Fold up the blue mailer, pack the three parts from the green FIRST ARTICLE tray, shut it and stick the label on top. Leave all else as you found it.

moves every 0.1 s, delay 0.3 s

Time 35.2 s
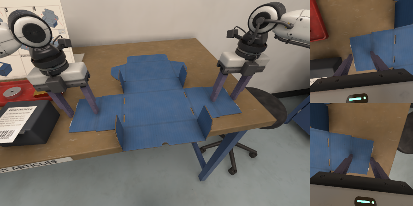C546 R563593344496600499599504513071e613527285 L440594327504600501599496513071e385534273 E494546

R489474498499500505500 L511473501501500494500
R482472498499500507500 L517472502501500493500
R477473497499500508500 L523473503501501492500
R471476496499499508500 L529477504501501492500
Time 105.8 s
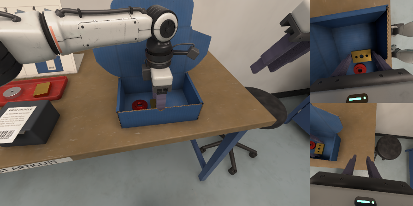C546 R572554332495591542599500513040e629515255 L502586332500600500513500401081e437521294 E494546

L478465495500495500500
L460480492501492500500
L451491490501491499500
L449495489501490499500
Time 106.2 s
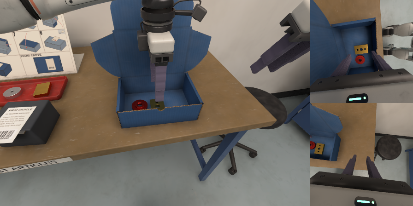C546 R572554332495590542599500513040e629515255 L495568330500600501518501402081e434511291 E494546

L448497489501489499500e450498482
L448498489501490499503e453498479
L448498489500490500500e456501477
L448498489500490500500e458504475
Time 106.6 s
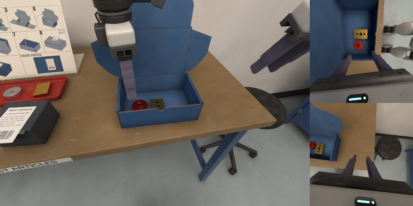C546 R572554332495591542599500513040e629515255 L472565326502600504533503406081e411509285 E494546

L448498489501490499500e460505472
L448498489501490499500
L448497488501490500500
L448497489501490500500
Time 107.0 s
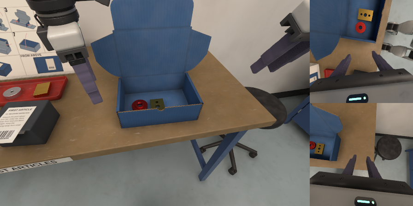C546 R572554332495590542599500513040e629515255 L452564322503600506546504411084e391510273 E494546

L449497489500490500500
L448498491500489500500e477508469
L450498501501488499500e482507473
L453498512502488499500e490506484
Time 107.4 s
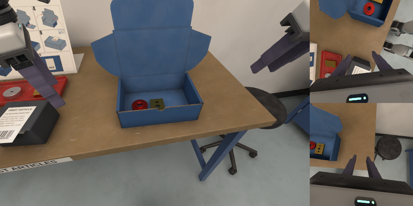C546 R572554332495590542599500513040e629515255 L426563316503600508561505421084e377515259 E494546

L463499529501488500500e501502503
L475499543501488500503e512496520
L484500551502489500500e518494528
L486500553502490500500e523495532
